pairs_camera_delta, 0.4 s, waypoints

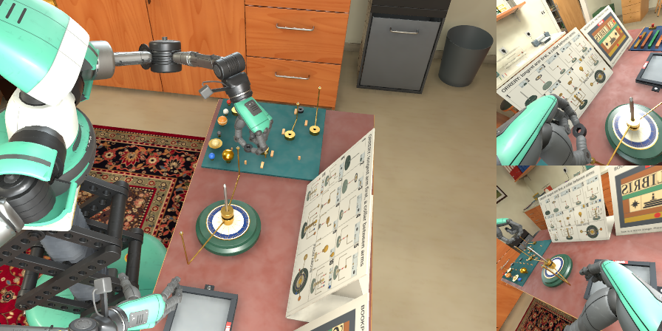R -214 249 1054, -14 -33 94, 97 16 19, 96, tips 15 -12 123, 21 106 124, 4 106 125, -13 107 122, -28 104 102. L 2 -39 1258, -11 77 63, -76 -47 45, 8, tips 18 -30 106, 18 -62 108, 6 -43 68, -10 -41 60, -21 -40 55. Base. Camera 1869, -2 -67 -74

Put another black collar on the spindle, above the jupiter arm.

R: position x=+0 y=+0 z=+0 thumb thumb_x=+0 thumb_y=+0 thumb_z=+0 index index_x=+0 index_y=+0 index_z=+0 ring ring_x=+0 ring_y=+0 ring_z=+0 | L: position x=-56 y=+80 z=-55 rotation rx=-0.1 ry=+0.0 rz=+0.0 grip=-2 thumb thumb_x=+0 thumb_y=-1 thumb_z=+0 index index_x=+0 index_y=+3 index_z=-1 middle middle_x=+0 middle_y=+0 middle_z=+0 ring ring_x=+0 ring_y=+0 ring_z=-1 little little_x=+0 little_y=+0 little_z=+0 | base forward=+0 left=+0 turn_left=+0.0
